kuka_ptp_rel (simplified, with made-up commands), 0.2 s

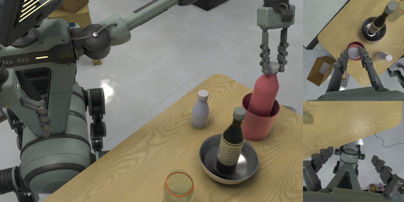R joints 134 15 -102 81 -48 98 -115, 481 10 1053, 0 0 -100, 0 -100 0, 116. L joints 55 114 -33 79 111 -95 -23, 342 686 1022, 40 -1 -91, -1 -100 1, 32. Torso joints 243. Camera 968 192 1573, -71 16 -69, 22 97 0

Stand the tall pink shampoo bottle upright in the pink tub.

R: PTP_REL {A1 -0.01, A2 -0.07, A3 -0.01, A4 -0.07, A5 0.00, A6 0.01, A7 0.00}
L: PTP_REL {A1 0.10, A2 -0.09, A3 -0.34, A4 -0.01, A5 -0.06, A6 0.19, A7 -0.08}
L: GRIP(69.7)
